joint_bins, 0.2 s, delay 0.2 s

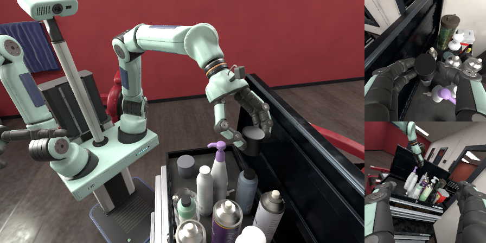R joints 55 -36 6 137 49 98 -80, 396 -266 1387, 80 60 -7, 57 -71 41, 152, tips 0 -92 177, 15 90 178, -15 90 178. L joints -53 36 -62 68 15 56 50, 786 108 1363, 71 -21 -68, -28 -96 0, 43, tips 0 35 176, 15 -31 178, -15 -32 178. Torso joints 535. Camera 926 -263 1682, -58 57 -58, 73 68 -7

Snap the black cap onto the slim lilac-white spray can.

128 128 128 128 128 128 128 255 128 128 128 128 128 128 128 128 128 128 128 128 128 128 128 128 48 128 128 128 128 128 128 128 128 128 128
